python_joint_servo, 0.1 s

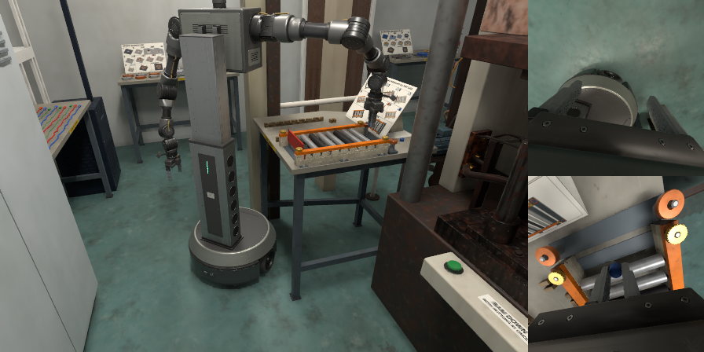R joints 73 95 -112 83 -51 6 -44, 232 -725 974, 0 1 -100, -83 -56 -1, 20. L joints 1 29 -122 44 15 -18 -145, -22 384 562, 0 0 -100, 98 18 0, 110. Torso joints 926. Base. Camera -1402 -974 1549, 78 41 -48, 45 -89 -2
right.servo_j([1.266, 1.656, -1.955, 1.442, -0.886, 0.113, -0.774])
right.gripper.move(0.020)
left.servo_j([0.014, 0.501, -2.133, 0.765, 0.259, -0.311, -2.536])
left.gripper.move(0.110)
torso.move(0.926)
base.move(0.000, 0.000, 0.000)

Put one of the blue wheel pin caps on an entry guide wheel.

right.servo_j([1.213, 1.629, -1.972, 1.223, -0.846, 0.255, -0.893])
right.gripper.move(0.010)
